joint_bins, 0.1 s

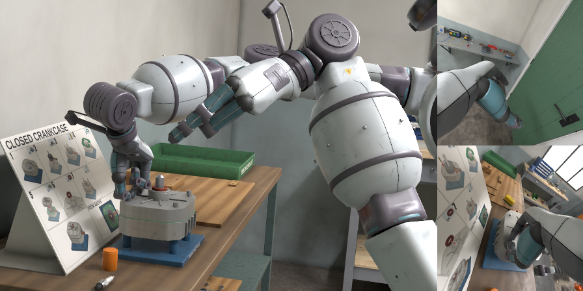R joints 122 -8 -106 54 94 -116 163, 778 133 983, 0 0 -100, -25 -97 0, 0, tips 24 45 133, 27 69 136, 9 56 79. L joints 36 56 33 139 25 -115 109, 532 589 1232, 79 5 -61, 9 -100 4, 68, tips 21 2 153, 21 -118 155, 9 -54 93. Torso joints 441. Base. Camera 272 1553 1380, 21 -96 -17, -97 -23 7

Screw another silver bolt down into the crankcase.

128 129 128 129 128 128 128 0 128 128 128 128 128 128 128 128 128 128 128 128 128 128 128 128 145 128 128 128 128 128 128 128 128 128 128 128 128 128
